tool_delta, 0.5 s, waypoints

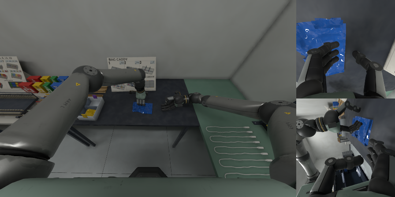R 102 557 450, -98 21 1, 21 98 -1, 21, tips 0 27 111, 23 66 147, 0 66 147, -23 65 147. L -48 650 534, 5 99 11, 18 -11 98, 35, tips 0 27 145, 23 -25 147, 0 -26 146, -23 -25 147. Base. Head 0 49. Camera 1432, 0 75 66, 100 0 0

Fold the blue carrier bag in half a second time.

R501500500500500500499t500500500i500500500m500500500r500500500 L498501484499499500501t500499500i500497501m500500500r500500500 B500500500
